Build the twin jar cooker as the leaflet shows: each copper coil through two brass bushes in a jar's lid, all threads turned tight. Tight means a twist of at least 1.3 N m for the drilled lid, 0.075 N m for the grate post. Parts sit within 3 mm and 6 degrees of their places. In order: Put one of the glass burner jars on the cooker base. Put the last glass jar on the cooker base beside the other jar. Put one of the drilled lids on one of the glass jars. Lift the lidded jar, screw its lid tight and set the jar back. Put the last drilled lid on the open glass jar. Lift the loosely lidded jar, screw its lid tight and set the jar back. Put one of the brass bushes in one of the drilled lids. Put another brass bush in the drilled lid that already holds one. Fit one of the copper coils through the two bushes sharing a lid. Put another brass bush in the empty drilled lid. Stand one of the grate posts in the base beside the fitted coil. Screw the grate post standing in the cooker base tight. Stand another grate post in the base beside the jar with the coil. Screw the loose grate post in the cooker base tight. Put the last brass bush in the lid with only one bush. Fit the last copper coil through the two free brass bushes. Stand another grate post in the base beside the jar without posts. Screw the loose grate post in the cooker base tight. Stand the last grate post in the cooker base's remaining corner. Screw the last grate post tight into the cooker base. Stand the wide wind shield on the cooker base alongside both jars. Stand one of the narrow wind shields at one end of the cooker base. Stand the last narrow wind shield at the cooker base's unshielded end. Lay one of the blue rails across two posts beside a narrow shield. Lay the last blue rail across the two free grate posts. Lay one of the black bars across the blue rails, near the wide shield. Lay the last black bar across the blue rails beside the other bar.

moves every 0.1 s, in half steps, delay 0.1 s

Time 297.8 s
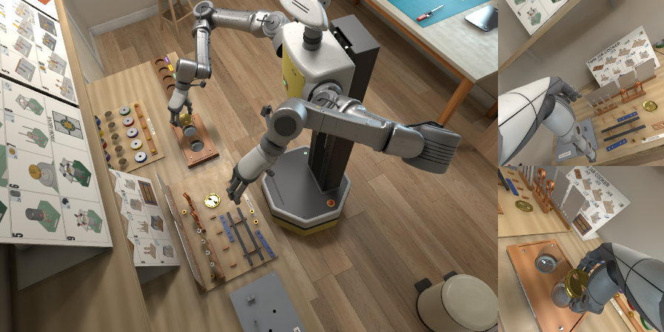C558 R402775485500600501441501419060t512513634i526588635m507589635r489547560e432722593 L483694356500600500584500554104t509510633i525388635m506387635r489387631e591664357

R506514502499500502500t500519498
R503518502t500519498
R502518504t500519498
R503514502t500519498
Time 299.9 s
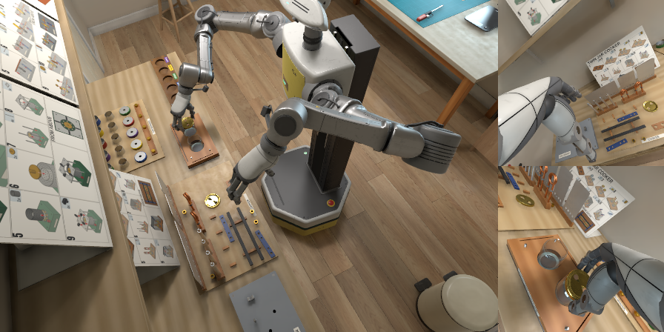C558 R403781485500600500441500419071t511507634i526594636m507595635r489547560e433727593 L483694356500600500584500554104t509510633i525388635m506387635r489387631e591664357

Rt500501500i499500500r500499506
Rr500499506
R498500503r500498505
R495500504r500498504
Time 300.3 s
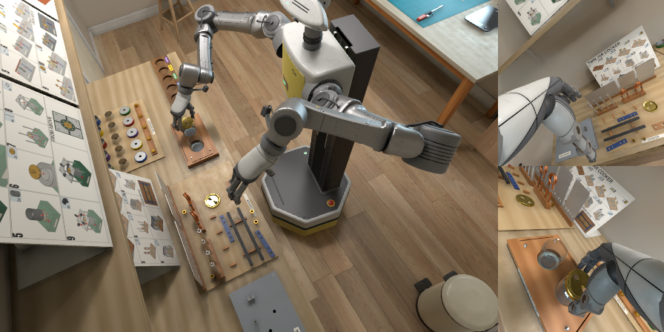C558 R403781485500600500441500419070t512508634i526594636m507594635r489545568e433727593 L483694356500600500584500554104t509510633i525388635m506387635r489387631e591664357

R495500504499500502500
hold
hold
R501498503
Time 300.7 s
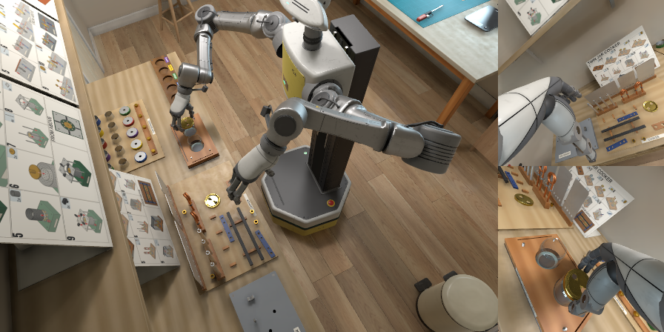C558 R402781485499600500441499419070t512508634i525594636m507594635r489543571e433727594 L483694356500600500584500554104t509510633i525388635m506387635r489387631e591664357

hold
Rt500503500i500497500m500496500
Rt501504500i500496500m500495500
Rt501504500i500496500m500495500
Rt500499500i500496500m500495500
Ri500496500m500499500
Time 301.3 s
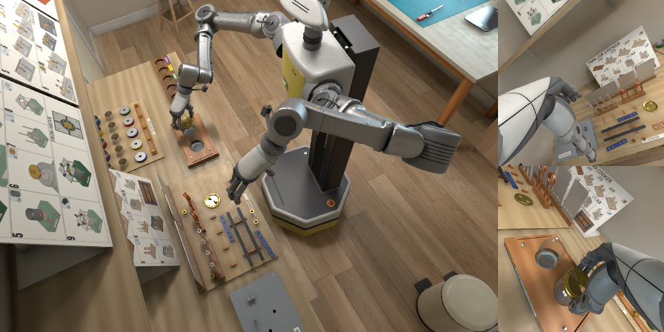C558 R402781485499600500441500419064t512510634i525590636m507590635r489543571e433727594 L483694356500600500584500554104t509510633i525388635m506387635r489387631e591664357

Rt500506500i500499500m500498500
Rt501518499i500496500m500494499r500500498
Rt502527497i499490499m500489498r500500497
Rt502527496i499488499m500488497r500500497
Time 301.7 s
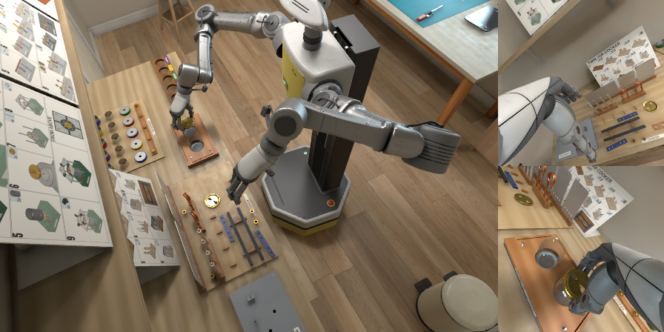C558 R402781485499600500441500419061t512511634i526589636m507588636r489543570e433727594 L483694356500600500584500554104t509510633i525388635m506387635r489387631e591664357

Rt502527495i499485498m499485496r500500497
Rt502527496m499485497r500500497
Rt502527496r500500497
Rt502528495m500487497r500501497
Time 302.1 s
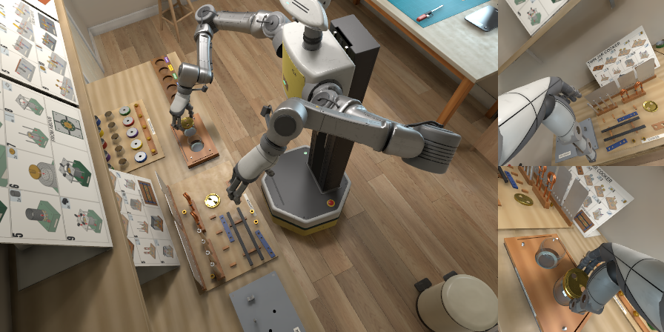C558 R402781485499600500441500419060t512512634i526588635m506587635r489543565e433727594 L483694356500600500584500554104t509510633i525388635m506387635r489387631e591664357

R502500501500508500500t502528495r500501497
R502504501500524500500t502528495r500501497
R502506501500536500500t502528495
R503506502500540500500t502528496r500501498e495528479
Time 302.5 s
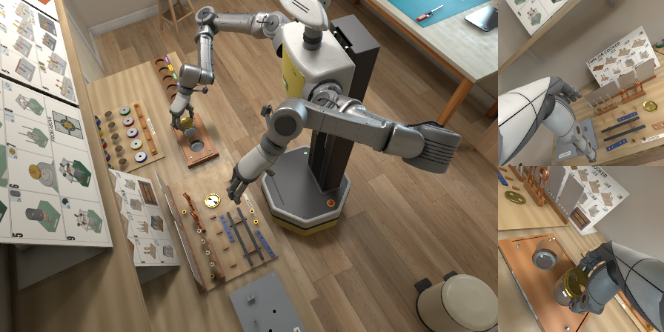C558 R402782485499600500431499428059t512512634i527588635m507586635r489545562e433731592 L483694356500600500584500554104t509510633i525388635m506387635r489387631e591664357

R503504502500542500500t502528496
R503504502500542500500t502528496r500502499
R503504502500542500500t502528496i498487499
R503504502500540500500t502528496
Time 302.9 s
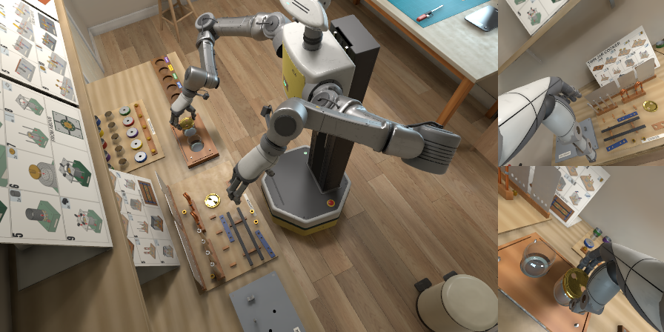C558 R402782485499600499413499451059t512512634i527588635m507586635r489547560e431736588 L483694356500600500584500554104t509510633i525388635m506387635r489387631e591664357

R502504501503540499500t502528496e486518464
R502504501503542499500t502528496
R502504501502542501500t502528496
R503504502500542500500t502528496
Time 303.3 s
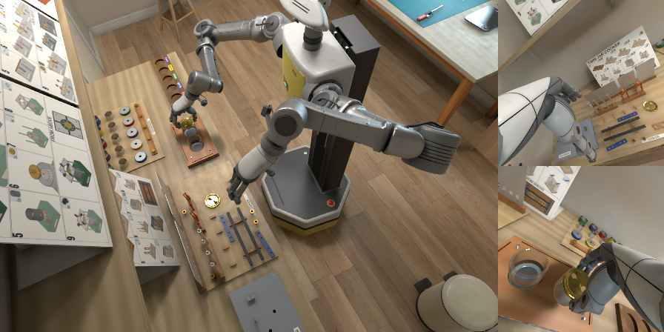C558 R402782485499600500402499478059t512512634i526588635m506586635r489547560e429740581 L483694356500600500584500554104t509510633i525388635m506387635r489387631e591664357

R503502502501532498500t502528496
R502502501501516498500t502528496
Rt502528496
R502502501502502501500t502528496
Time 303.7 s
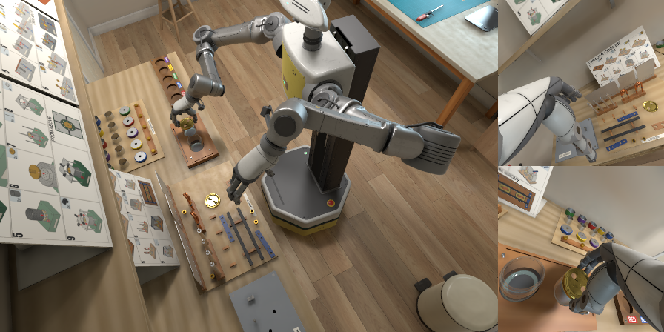C558 R402782485500600500400500492059t512512634i526588636m506586635r489547560e428742577 L483694356500600500584500554104t509510633i525388635m506387635r489387631e591664357

Rt502528496
Rt502528496
Rt502528496
R502494501t502528496 L492492509503500502500
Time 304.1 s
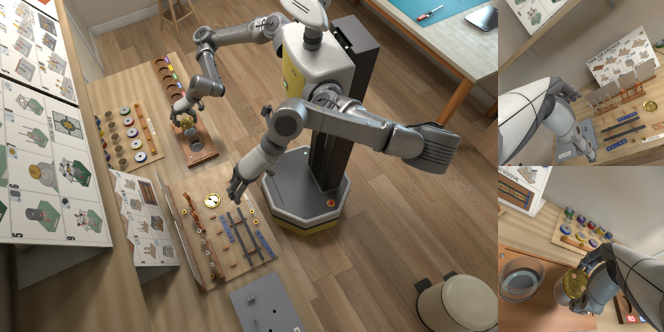C558 R402782485499600501400499493059t512512634i526588636m506586635r489547560e428742576 L483694356500600500584500554104t509510633i525388635m506387635r489387631e591664357

R503480502t502528496m501488498 L475484519508502503500
R502464501t502528495i498486498 L454472532513504506500
R501454503t501528495e490472500 L435462542519508511500
R502450497500492500500t501528495e489466502 L422456553523510513500
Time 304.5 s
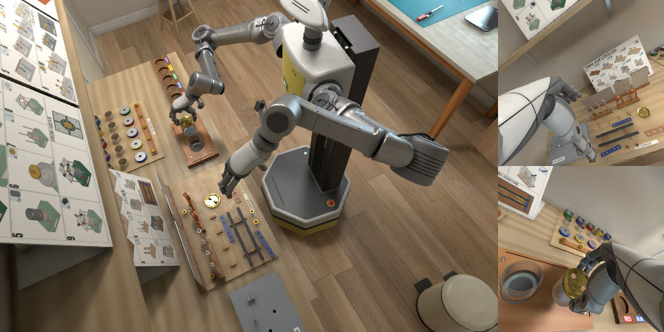C558 R402776485499600501400499493059t512512634i526588635m507587635r489547560e427739576 L474689362496600508586500552104t509510633i525388635m506387635r489387631e580670348

R503448488500480500500t501527495e489462502 L416456559526510515500
R505450482498470499500t501527496 L413462564527510514500
R506450480498466499500t502527496 L413468567529510515500
R507450478498464499500t502527496 L413476574529512515500
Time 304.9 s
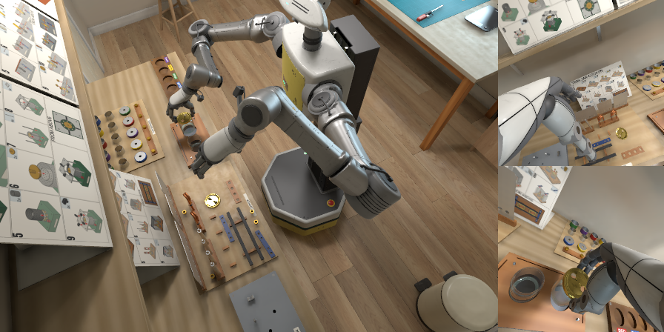C558 R403766481499600500403499475059t512512634i526588635m507587635r489547560e425732577 L455681374487595528589499545104t509510633i525388635m506387635r489387631e551683337

R509450477500464500500t502527496 L416484576531512514500
R507452478500464500500t502528496 L418494577533512515500
R506452477498464499500t502528496 L418500577533512515500
R506452477498464499500t502528495 L420502578536512515500
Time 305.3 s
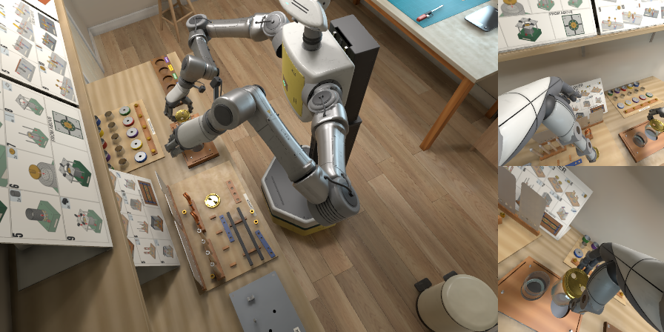C558 R404758477499600501411500454059t512512634i526588635m507587635r489547560e424727577 L440679388483587546593498538104t509510633i525388635m506387635r489387631e536688337

R507450476498464499500t502528495 L424502583536512515500
R507454478498466499500t502528495 L430504588537512513500
R505458482498470499500t502528496 L438504591537512513500
R503470488500478500500t502527496 L445506591540512513500
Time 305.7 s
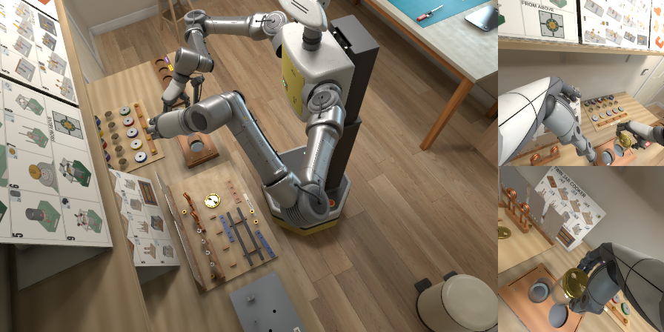C558 R405748471500600500427500431059t512512634i526588635m507587635r489547560e422719576 L422679409481568570596498528104t509510633i525388635m506387635r489387631e515700340

R503482495500488500500t502527496 L451508593538512512500
Rt502527496 L454520592538512512500
Rt502528496 L458536593539512510500
Rt502528496 L466560586536510508500
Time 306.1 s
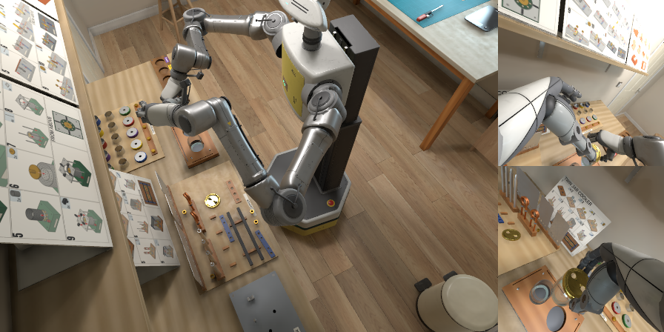C558 R405746471500600500431500428059t512512634i526588635m507587635r489547560e422718576 L412682428485546587598498518104t509510633i525388635m506387635r489387631e502714345

Rt502528496 L475582572530510506500
Rt502528495i497486498 L485600558523508506500
Rt502528495 L491610545519506504500
Rt502528496 L497614537515504503500
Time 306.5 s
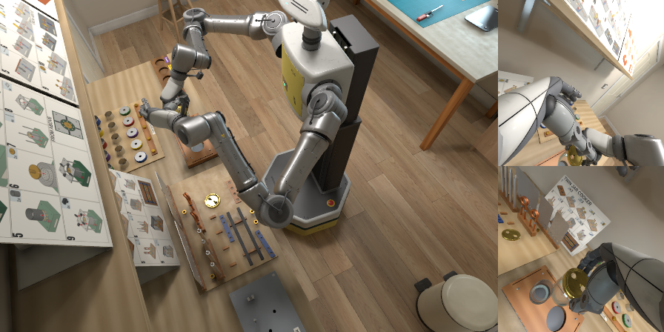C558 R405746471500600500431500428059t512512634i526588635m507587635r489547560e422718576 L408701441489530595599499512104t509510633i525388635m506387635r489387631e499736351

Rt502528496 L496616534513504502500
Rt502527496 L498616535513504502500
Rt502528496 L497616537513504502500e524588536
Rt502528496 L496614534512504501500
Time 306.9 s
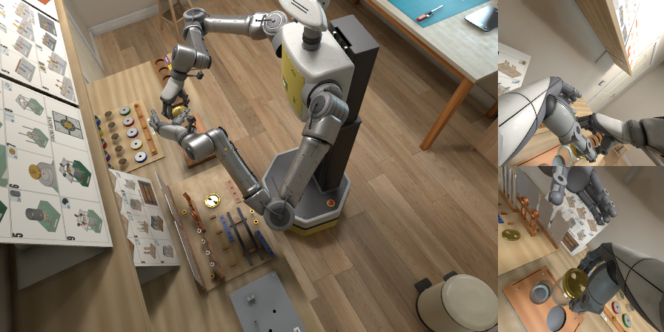C558 R405746471500600500431500428060t512512634i525588635m507587635r489547560e422718576 L407724448491521597600500509104t509510633i525388635m506387635r489387631e503756358

Rt502528496 L496614534512504501500
Rt502528496 L496612534512504501500
Rt502528496 L497606532512502501500
Rt502528496 L496590527510502500500
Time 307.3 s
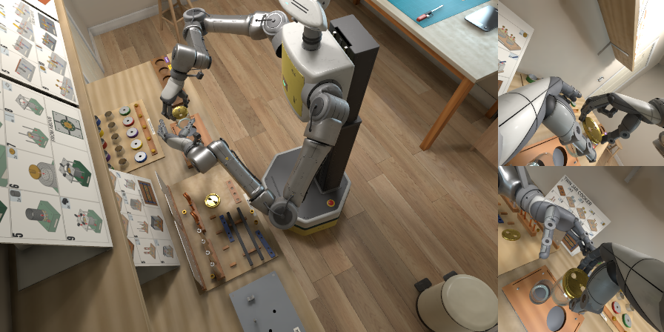C558 R405746471500600500431500428060t512512634i525588635m507587635r489547560e422718576 L406744454494514599600500506104t509510633i525388635m506387635r489387631e507767363

Rt502528496 L499566519507502500500
Rt502528496 L500538510504502501500
Rt502528496 L502516504
Rt502528496 L502502501
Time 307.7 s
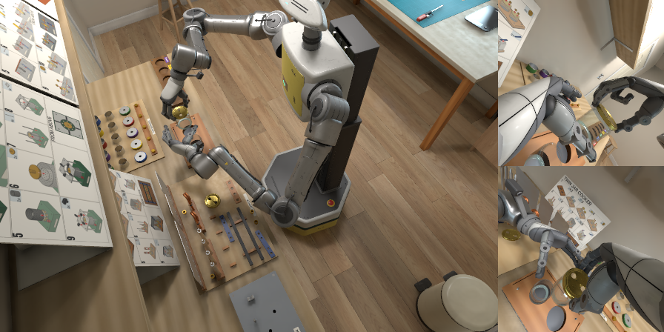C558 R405746471500600500431500428060t512512634i525588635m507587635r489547560e422718576 L405756457496508600600500504104t509510633i525388635m506387635r489387631e510772367

Rt502528495
Rt502528495
Rt502528496
Rt502528496
Rt502527496 L504496501
Rt502528496i499486499
Rt502528496
Rt502528496
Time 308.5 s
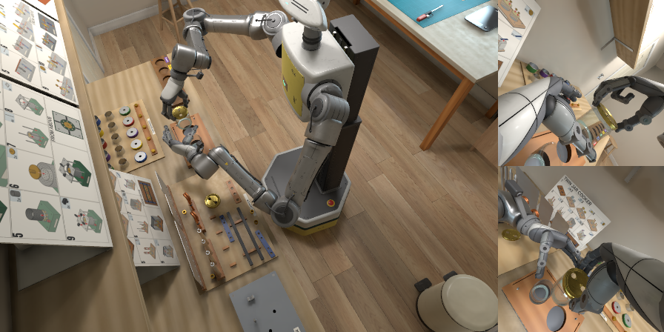C558 R405746471500600500431500428059t512512634i526588635m507587635r489547560e422718576 L405756457496509600600499505104t509510633i525388635m506387635r489387631e510773367

Rt502527495m499487497
Rt502527495 L502498504
Rt502527495 L504498519
Rt502527496 L503500538
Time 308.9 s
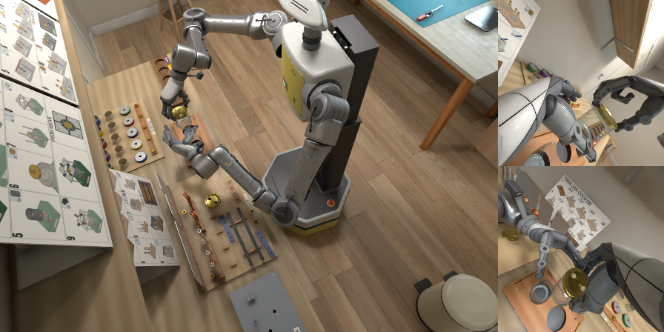C558 R405746471500600500431500428059t512512634i526589636m507587635r489547560e422718576 L405756458495509600600499505104t509510633i525388635m506387635r489387631e510773367

Rt502527496 L502502557
Rt502527496 L501504566
Rt502527496 L500504570
Rt502527496 L499504569
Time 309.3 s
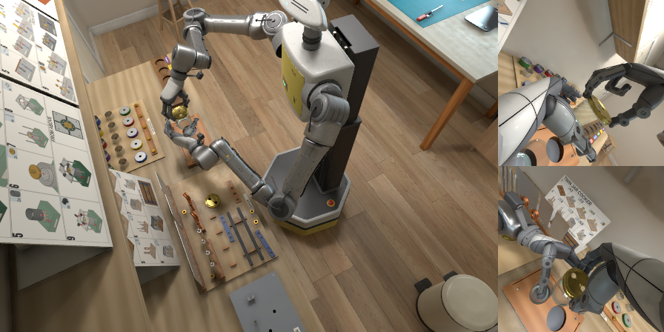C558 R405746471500600500431500428059t512512634i526589636m507587635r489547560e422718576 L405757471496509600600499504104t509510633i525388635m506387635r489387631e506781380

Rt502527496 L498504559
Rt502527496 L500502546
Rt502527496 L502500526
Rt502527496
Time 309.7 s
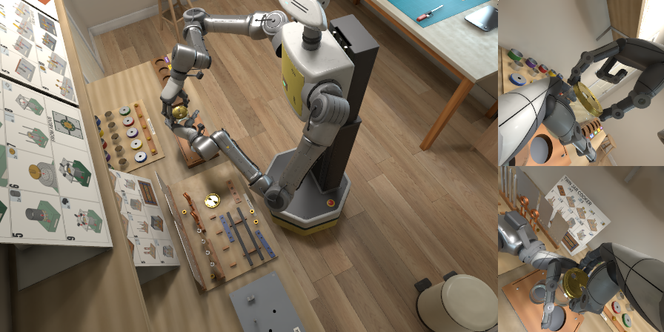C558 R405746471500600500431500428059t512512634i526589636m507587635r489547560e422718576 L405758481496509600600499504104t509510633i525388635m506387635r489387631e504786390

Rt502527495
Rt502527495 L503498499
Rt501527496
Rt501527496i498485498 Lt500498500i500502500m500502500r500502500
Rt501527496 Lt500499500i500505501m500505500r500505500
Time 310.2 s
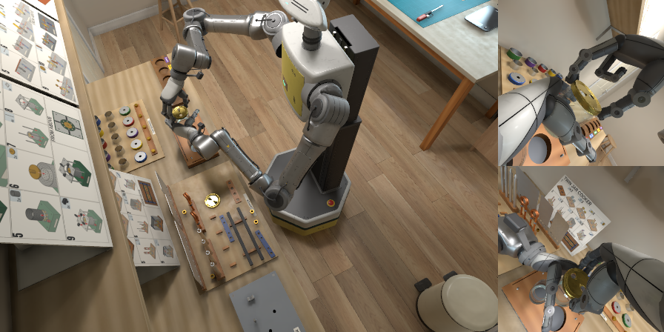C558 R405746471500600500431500428059t512512634i526589636m507587635r489547560e422718576 L405758481495509600600499505104t509510633i525388635m506387635r489387631e504786390

Rt501527496m501487497 Li500506500m500505500r500505500
Rt501527495i498486498 Lt500501500i500505500m500505500r500505500
Rt501528495 Lt500501500i500504500m500505500r500505500
Rt501528495 Li500505500m500505500r500505500
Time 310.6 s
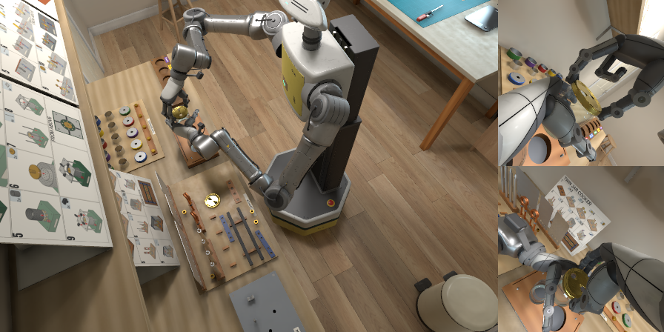C558 R405746471500600500431500428059t512512634i526588635m508587635r489547560e422718576 L405758481495509600600499505098t509510633i525396635m506395635r489394631e504786390

Rt501528496 Li500505500m500505500r500505500
Rt501527496 Li500504500m500505500r500505500
Rt501527496 Li500505500m500505500r500505500
Rt501528495 Li500505500m500505500r500505500
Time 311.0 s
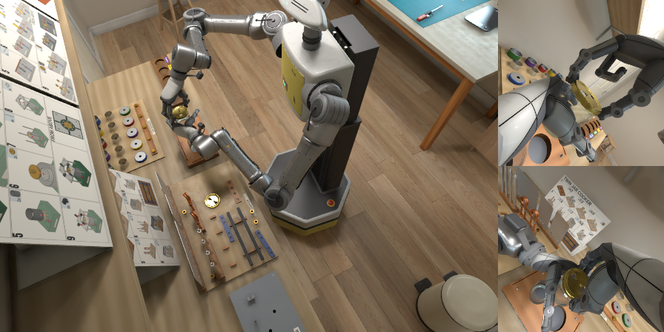C558 R405746471500600500431500428059t512512634i526588635m508587635r489547560e422718576 L405758481495509600600499505092t509510633i525402635m506401635r489401631e504786390

Rt501528495 Li500505500m500505500r500505500
Rt501528495 Li500505500m500505500r500505500
Rt501528496 Li500505500m500505500r500505500
Rt501527496 Li500505500m500505500r500505500
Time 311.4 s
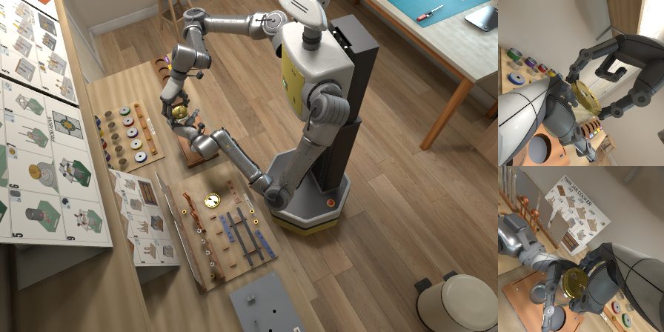C558 R405746471500600500431500428059t512512634i526588635m508587635r489547560e422718576 L405758481495509600600499505085t509510633i525409635m506408635r489408631e504786390

Rt501528496 Li500505500m500505500r500505500
Rt502528495 Li500505500m500505500r500505500
Rt502528495 Li500505500m500505500r500505500
Rt502528495 Li500505500m500505500r500505500
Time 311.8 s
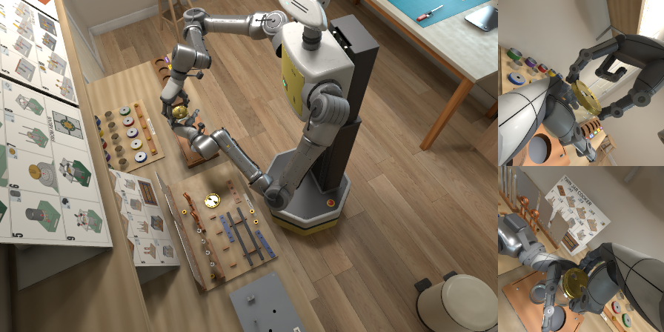C558 R405746471500600500431500428059t512512634i526588635m508587635r489547560e422718576 L405758481495509600600499505079t509510633i525415635m506414635r489414631e504786390

Rt502528496 Li500505500m500505500r500505500
Rt502527496 Li500505500m500505500r500505500
Rt502527496 Li500505500m500505500r500505500
Rt502528496 Li500505500m500505500r500505500
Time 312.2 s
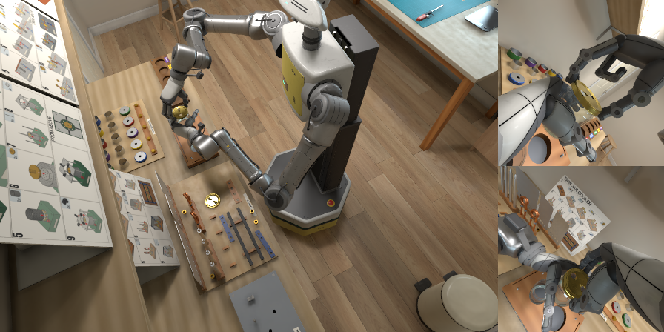C558 R405746471500600500431500428059t512512634i526588635m508587635r489547560e422718576 L405758481495509600600499505073t509510633i525421635m506420635r489420631e504786390

Rt502528496 Li500499500m500505500r500505500
Rt502528495 Lm500505500r500505500
Rt502528495 Li500498500m500505500r500505500
Rt502528495 Lm500505500r500505500
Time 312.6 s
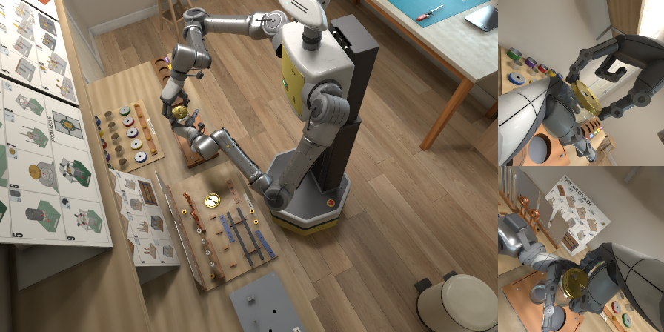C558 R405746471500600500431500428059t512512634i526588635m508587635r489547560e422718576 L404758481495509600600499505070t509510633i525421636m506427635r489427631e504786390

Rt502528496 Lm500505500r500505500
Rt502528496 Lm500505500r500505500
Rt502528496 Lm500505500r500505500
Rt502528496m499487497 Lm500505500r500505500
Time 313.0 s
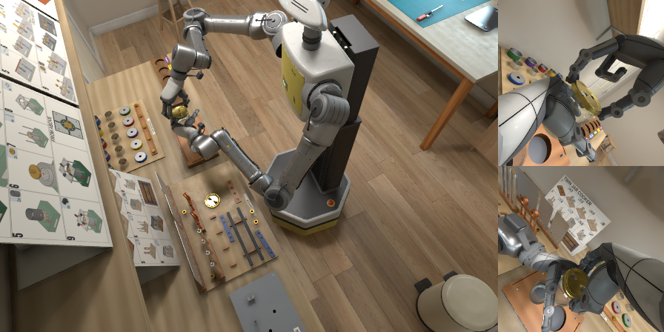C558 R405746471500600500431500428059t512512634i526588635m508587635r489547560e422718576 L405758481495509600600499505066t509510633i525421636m506434635r489433631e504786390

Rt502528495 Lm500505500r499500500
Rt502528495 Lm500505500
Rt502528495 Lm500505500r500499500
Rt502528496 Lm500505500
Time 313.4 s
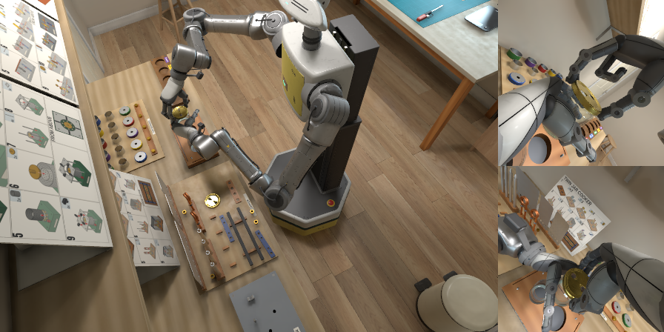C558 R405746471500600500431500428059t512512634i526588635m507587635r489547560e422718576 L405758481495509600600499505063t509510633i525421636m506440636r488433631e504786390

Rt502528496 Lt500496501i500501500m500500499
Rt502528496 Lt500482504i500508499m500503498r500502499
Rt502528495 Lt501467503i499516496m500507496r500504499
Rt502528495 Lt501461501i498519494m500510495r500506498
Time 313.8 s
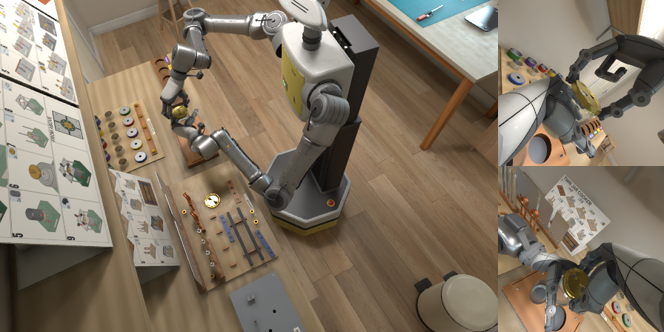C558 R405746471500600500431500428059t512512634i526588635m507587635r489547560e422718576 L405758481495509600600500505048t510499636i525427634m506442634r489434631e504786390

Rt501528496 Lt499468500m499511495r500507498
Rt501528496 Lt497478499i499509498r500507497
Rt501527496 Lt495480499i500506499
Rt501528495 Lt495480499r500505498
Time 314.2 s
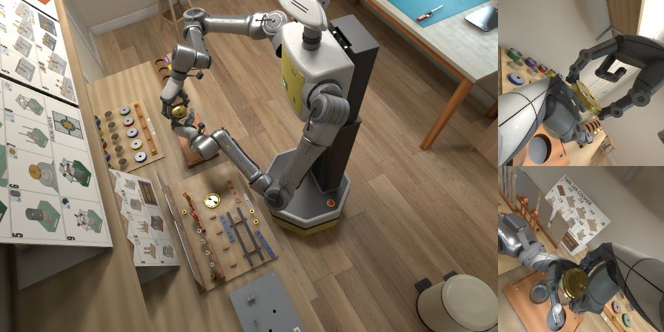C558 R405746471500600500431500428059t512512634i525588635m507587635r489547560e422718576 L405758481495509600600500505031t512487636i523433632m505445633r489437630e504786390

Rt501528495 Lt494481499i500507499r500504499
Rt501528495m501487497 Lt496501499i501507500m500507494r500513494
Rt501528496 Lt501496498i500514495m500513492
Rt501528495 Lt504478498i499514493m500511493
Rt501528495 L504498501t505472499i499509495m500506496r500506497
Rt501528495i498487499 Lt504476499i500506498m500507495r500506497
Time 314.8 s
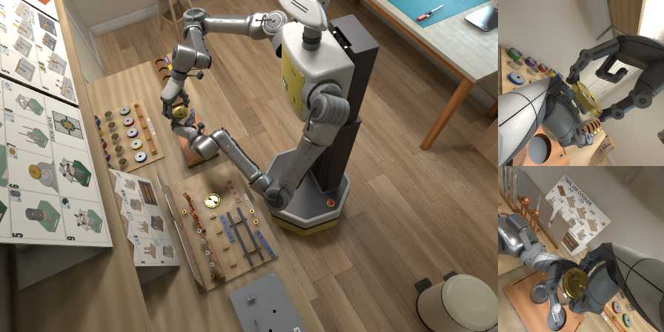C558 R405746471500600500431500428059t512512634i526588635m508586635r489547560e422718576 L404758481496508600600499504023t513486635i524441628m506451628r488444626e504786390

Rt501528495 Lt503480499i499507498m499509494r501508496
Rt501528495 Lm500509494r501508496
Rt501528495 Lt503480499
Rt501528495 Lt503480499
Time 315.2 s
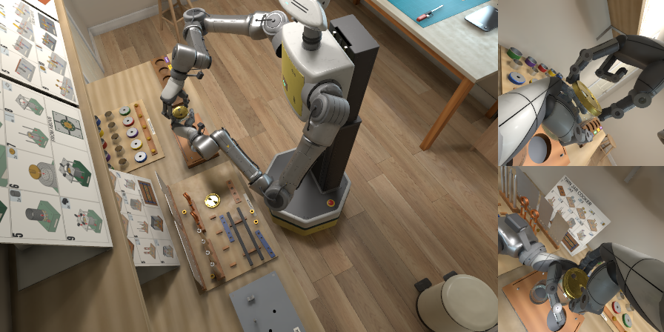C558 R405746471500600500431500428059t512512634i526588635m508586635r489547560e422718576 L405758481496508600600499504023t513485635i524440629m505451627r488443626e504786390

Rt501528495
Rt501528495
Rt501528495
Rt501528495
Rt501521497i498490499m500491498
Rt500507500i499497500m500497500
Rt500499500i500501500m500501500
R503498499
Ri500501500m500501500
Rt500501500i500501500m500501500
Rt500498500i500503500m500503500
Rt499495500i500506500m500507500r500499503
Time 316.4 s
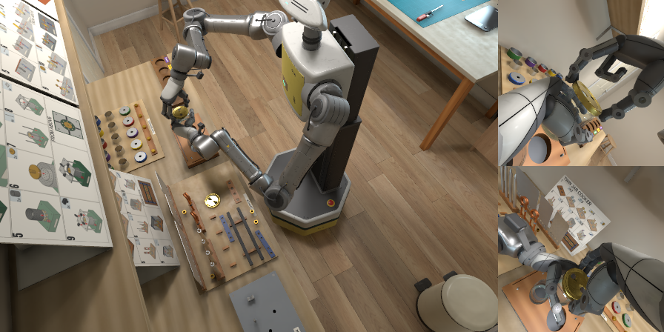C558 R405746471500600500431500428065t512508634i526590635m508589635r489547560e422718576 L405758481496508600600499505023t513485635i524440629m505451627r488443626e504786390

Rt499493500i500508500m500509500r500497506
Rt499496500i500505500m499506500r500497507
Rt500499500r500498507
Rt500501500
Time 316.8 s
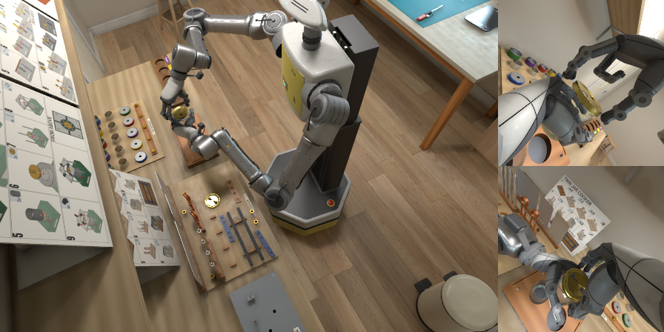C558 R405746471500600500431500428078t511503634i526597635m507597635r489543568e422718576 L405758481496508600600499505023t513485635i524440629m505451627r488443626e504786390

Rr500500503
Rt500501500
R503496499
R503486499
R503476499
